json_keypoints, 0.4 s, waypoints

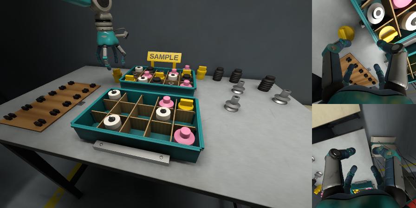R 390 -358 199, 0 0 -100, -72 70 0, 56, tips 0 -34 123, 34 0 124, 0 34 123, -35 0 124. L 518 464 117, 0 0 -100, 45 -89 0, 79, tips 0 46 123, 46 0 123, 0 -46 123, -47 0 123. Base. Head 29 37. Camera 153 42 281, 70 38 -60, 48 -88 0
{"right": {"points": [390.4, -357.7, 318.7, 417.1, -384.3, 198.7, 362.9, -331.6, 198.8], "thumb": [0.0, -34.5, 122.8], "index": [34.4, 0.0, 123.6], "middle": [0.0, 34.5, 123.0], "ring": [-34.7, 0.0, 123.6]}, "left": {"points": [517.5, 464.0, 237.1, 540.2, 419.3, 117.2, 495.3, 507.9, 116.9], "thumb": [0.0, 46.5, 123.1], "index": [46.1, 0.0, 123.4], "middle": [0.0, -46.3, 123.1], "ring": [-46.6, 0.0, 123.2]}, "base": [0.0, 0.0, 0.000], "head": [0.500, 0.641]}

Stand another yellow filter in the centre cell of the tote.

{"right": {"points": [390.7, -357.9, 318.6, 417.5, -384.7, 198.5, 362.9, -331.6, 198.6], "thumb": [0.0, -34.5, 122.7], "index": [34.5, 0.0, 123.6], "middle": [0.0, 35.0, 123.5], "ring": [-34.8, 0.0, 123.5]}, "left": {"points": [566.7, 509.4, 221.2, 595.9, 469.3, 101.1, 537.9, 550.4, 101.3], "thumb": [0.0, 46.7, 123.1], "index": [46.4, 0.0, 123.4], "middle": [0.0, -46.7, 123.5], "ring": [-47.7, 0.0, 123.5]}, "head": [0.499, 0.641]}
